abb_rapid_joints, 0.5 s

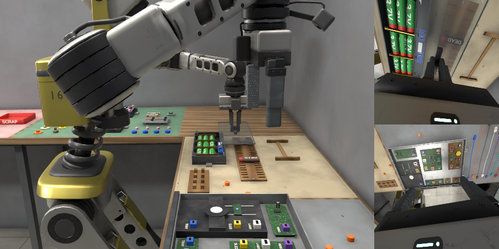R joints 141 81 -111 108 -72 115 -150, 330 -399 315, 0 0 -100, 0 -100 0, 110. L joints 81 58 -88 108 83 -86 133, 420 258 86, 0 1 -100, 99 -13 0, 11. Torso joints 373. Base. Camera 177 -937 449, 6 96 -27, 100 -7 -3
T_ROB_R: MoveAbsJ [141.5,80.5,-111.3,108.3,-72.1,115.3,-149.7], vmax, fine, tool0;
T_ROB_R: g_MoveTo 110.0;
T_ROB_L: MoveAbsJ [80.5,58.2,-88.2,108.5,82.9,-85.8,133.0], vmax, fine, tool0;
T_ROB_L: g_MoveTo 11.2;
Set_torso [373.4];
Set_base [0.0,0.0,0.0];

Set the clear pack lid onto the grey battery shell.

T_ROB_R: MoveAbsJ [141.5,80.4,-111.3,108.2,-72.1,115.3,-149.7], vmax, fine, tool0;
T_ROB_L: MoveAbsJ [77.0,71.7,-90.1,128.1,79.0,-83.0,139.7], vmax, fine, tool0;
T_ROB_L: g_MoveTo 0.0;
Set_base [0.1,0.0,0.0];
